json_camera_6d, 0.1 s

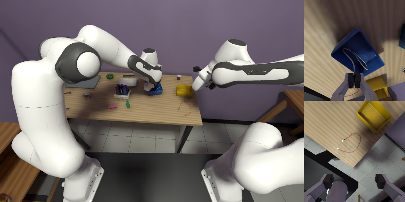R 292 -77 718, -17 56 81, 83 -37 42, 80. L 15 -118 922, 11 60 79, 47 -73 49, 3. Camera 711, 0 -66 -76
{"right": {"position": [0.292, -0.077, 0.718], "rotation": [-0.535, -0.743, 0.402, 0.828, -0.367, 0.425], "gripper": 0.080}, "left": {"position": [0.015, -0.118, 0.922], "rotation": [-0.875, -0.320, 0.362, 0.472, -0.731, 0.493], "gripper": 0.003}}

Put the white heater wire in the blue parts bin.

{"right": {"position": [0.292, -0.077, 0.718], "rotation": [-0.535, -0.743, 0.402, 0.828, -0.366, 0.425], "gripper": 0.080}, "left": {"position": [0.024, -0.107, 0.959], "rotation": [-0.891, -0.295, 0.346, 0.448, -0.699, 0.558], "gripper": 0.000}}
